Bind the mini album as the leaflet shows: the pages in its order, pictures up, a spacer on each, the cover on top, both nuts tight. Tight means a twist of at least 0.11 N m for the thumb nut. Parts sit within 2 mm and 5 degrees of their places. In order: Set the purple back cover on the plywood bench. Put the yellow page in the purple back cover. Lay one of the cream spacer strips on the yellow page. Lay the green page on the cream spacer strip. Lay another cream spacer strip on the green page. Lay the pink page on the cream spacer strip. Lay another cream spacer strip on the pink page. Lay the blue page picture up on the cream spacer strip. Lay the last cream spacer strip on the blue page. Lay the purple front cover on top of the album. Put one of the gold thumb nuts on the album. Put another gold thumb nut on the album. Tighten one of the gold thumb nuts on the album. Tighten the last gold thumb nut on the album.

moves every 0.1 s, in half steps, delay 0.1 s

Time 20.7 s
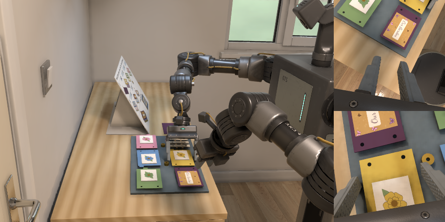C522 R517665527503585447400499493093e526596623 L526633466478582553592499539027e576590382

hold
R500500500
hold
R500500500500500500494
hold
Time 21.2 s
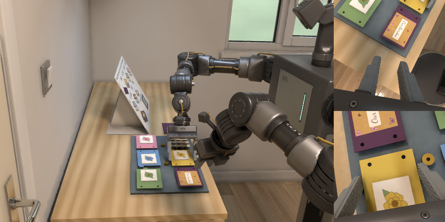C522 R517665527503585447400499493084e526596623 L526633466478582553592499539027e576590382

hold
R501476502e498476501
R501454509
R497454534
R494470562
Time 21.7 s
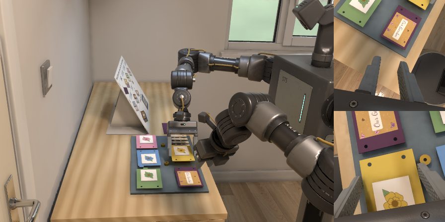C522 R516658530503585448400499493084e527590626 L526633466478582553592499539027e576590382

R494488589
R491496603
R492498611
R490500609
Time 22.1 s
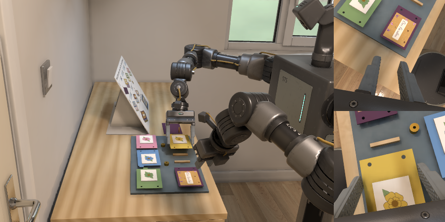C522 R515657551503585447400499493084e537589643 L526633466478582553592499539027e576590382

R491500606e556492573
R492500608e560490568
R493500609e561490563
R493502605
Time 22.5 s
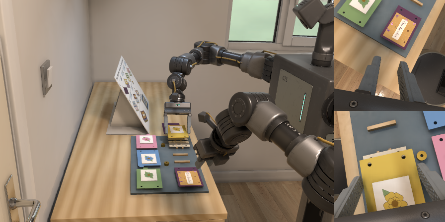C522 R514657573503585447400499493084e550588658 L526633466479582553592499539027e576590382

R492502593
R494506579501500497500
R493506568
R493506563
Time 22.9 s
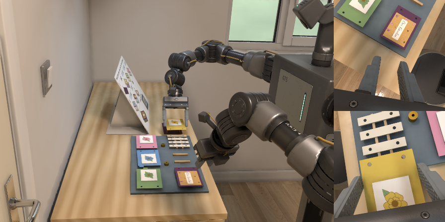C522 R512658591504585447400500493084e559588665 L526633466478582553592499539027e576590382

R494508562
R496508561
R496508554
R498508546
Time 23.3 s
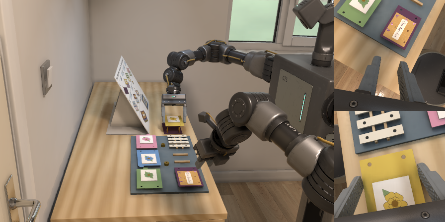C522 R511659604504585447400500493084e563588668 L526633466478582553592499539027e576590382

R498506526
R500502510
hold
hold
hold
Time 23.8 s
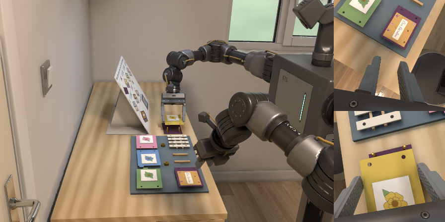C522 R511660607504585447400501493084e564588669 L526633466478582553592499539027e576590382

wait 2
R499500496
R497500492
R498500490
R498500490499500503500
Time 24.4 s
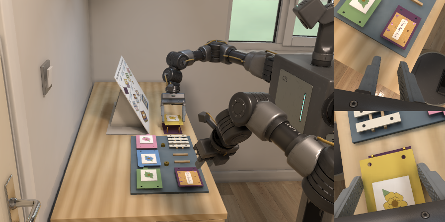C522 R511660606504585447400500493084e564588668 L526633466478582553592499539027e576590382

R498500490
R498498490
R498498490
R498500490
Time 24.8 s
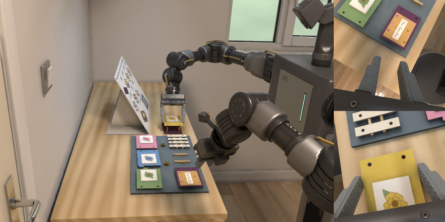C522 R510660603503585447400499493084e563588668 L526633466478582553592499539027e576590382

R499502491
R499506496
R500510500
R500510500
